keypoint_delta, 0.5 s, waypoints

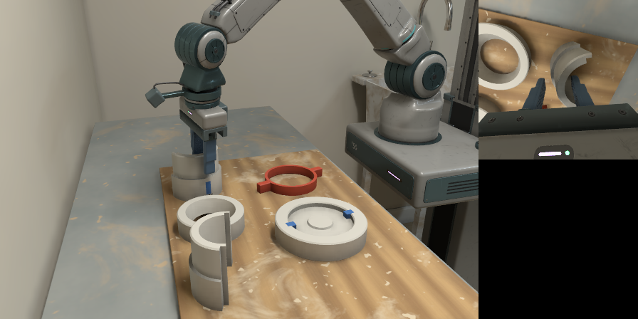R -80 323 758, -5 99 10, -49 -11 87, 42. Base. Camera 416, -1 39 92, 100 3 0

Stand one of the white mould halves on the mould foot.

R499508501481495534520504465
